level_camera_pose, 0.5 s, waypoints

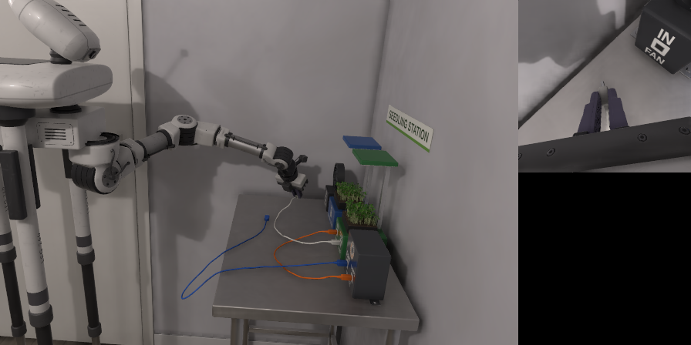R 182 562 1448, 35 79 50, 82 0 -58, 12. Camera 612, 2 32 95, 100 -5 0
R546641612535579550582500442012

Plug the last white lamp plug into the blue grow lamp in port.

R550636601557579523537500407000
